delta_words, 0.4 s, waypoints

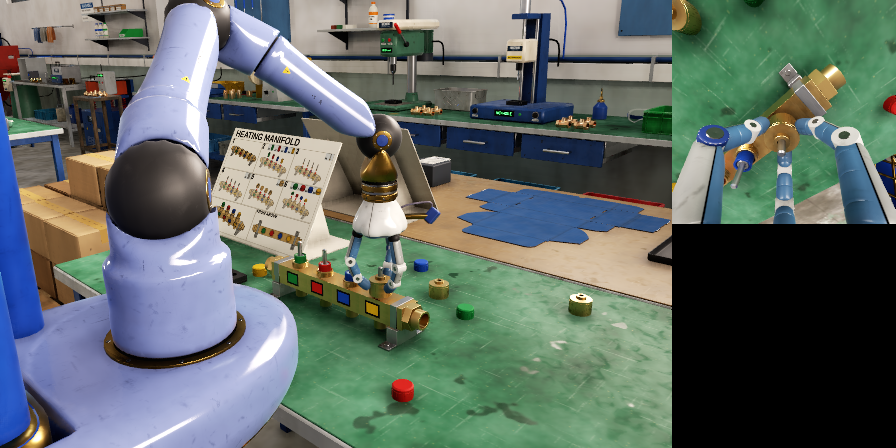R 67 409 966, 1 100 0, -45 0 -89, 33, tips 0 -27 146, 19 11 146, -21 13 147. Base. Camera 506, -1 30 95, 100 3 0

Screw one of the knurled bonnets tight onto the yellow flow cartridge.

R up 2 away 1 ccw 2 close 12t500499500i501500500m499500500 B500500500
